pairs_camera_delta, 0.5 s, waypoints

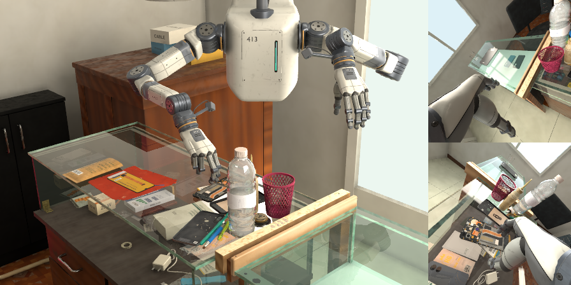R -23 93 1632, 4 93 36, 58 27 -77, 60, tips 15 9 125, 24 84 125, 6 84 125, -10 40 66, -22 39 59. L 364 -70 1562, 3 93 37, -17 -36 92, 96, tips 15 12 123, 21 -106 124, 4 -106 125, -13 -107 122, -28 -104 102. Camera 738, -3 -93 -37

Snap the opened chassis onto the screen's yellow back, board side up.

R: position x=+38 y=+3 z=-10 rotation rx=-0.9 ry=-12.1 rz=-5.0 grip=+1 thumb thumb_x=+0 thumb_y=+0 thumb_z=+0 index index_x=+0 index_y=+0 index_z=+0 middle middle_x=+0 middle_y=+0 middle_z=+0 ring ring_x=+0 ring_y=+0 ring_z=+0 little little_x=+0 little_y=+0 little_z=+0 | L: position x=+0 y=+0 z=+0 rotation rx=+0.1 ry=+0.1 rz=+0.0
